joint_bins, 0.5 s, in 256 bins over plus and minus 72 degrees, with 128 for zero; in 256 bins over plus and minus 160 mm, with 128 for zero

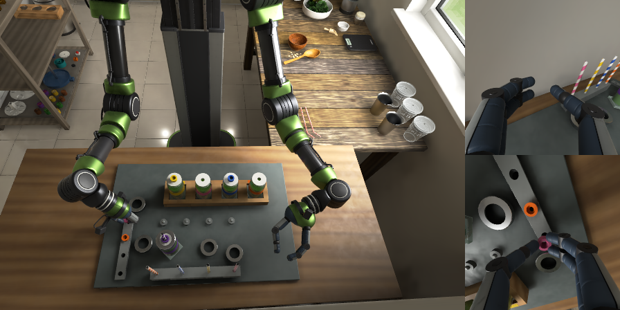R joints 7 21 86 39 -95 111, 613 -213 912, 0 0 -100, -34 -94 0, 11, tips 0 -14 145, 12 14 147, -12 15 146. L joints 24 30 61 81 -95 8, 753 282 1022, 85 -49 -21, -50 -87 0, 24, tips 0 21 146, 12 -20 147, -12 -20 147. Torso joints 664. Base. Camera 890 77 1808, -50 7 -86, 4 100 6

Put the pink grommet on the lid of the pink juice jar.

113 127 153 126 117 154 0 128 128 128 128 128 128 128 128 128 128 128 128 128 128 128 48 128 128 128 128 128 128 128 128 128 128 128 128 128
